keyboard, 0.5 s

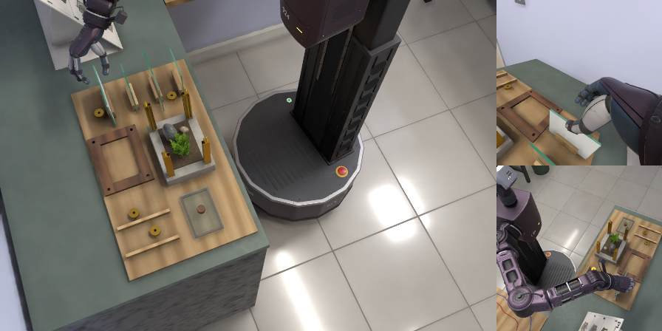R -338 1039 708, 19 88 -44, -84 -9 -54, 35, tips 13 16 104, 18 62 105, 3 65 105, -10 65 102, -23 62 92. Base. Camera 2066, 2 91 42, 100 -2 0

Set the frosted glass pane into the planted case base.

> f22 x19 thumb 0 4 -1 index 0 -3 0 middle 0 -4 0 ring 0 -3 0 little 0 -1 0
